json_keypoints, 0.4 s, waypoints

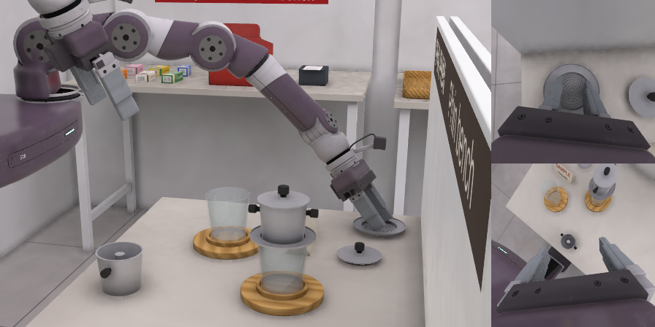R 310 -119 329, 27 34 -90, 73 -69 -5, 94. L 713 277 22, 59 -17 -79, -30 -95 -2, 38. Base. Camera 684 -1040 521, -18 94 -28, 98 19 0
{"right": {"points": [278.4, -159.8, 436.8, 268.8, -79.5, 331.3, 351.7, -157.7, 326.0]}, "left": {"points": [641.5, 297.5, 116.0, 704.1, 248.9, 21.3, 721.5, 304.5, 22.2]}, "base": [0.0, 0.0, 0.000]}

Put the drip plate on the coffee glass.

{"right": {"points": [278.3, -159.6, 436.7, 268.9, -79.4, 331.2, 351.8, -157.5, 326.0]}, "left": {"points": [640.8, 296.5, 114.7, 700.9, 239.8, 19.9, 723.4, 311.7, 21.0]}, "base": [-0.2, -0.1, 0.000]}
